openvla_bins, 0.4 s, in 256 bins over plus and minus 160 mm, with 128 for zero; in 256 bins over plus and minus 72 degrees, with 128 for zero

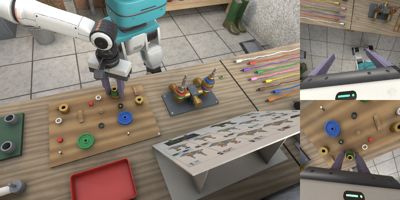R -135 -27 679, -6 55 83, -96 -27 11, 42. L 306 -468 638, -6 56 83, -82 45 -36, 128. Base. Camera 1429, 6 -56 -83

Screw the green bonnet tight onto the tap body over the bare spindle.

131 114 107 128 124 122 64 128 128 128 128 128 128 255 128 128 128
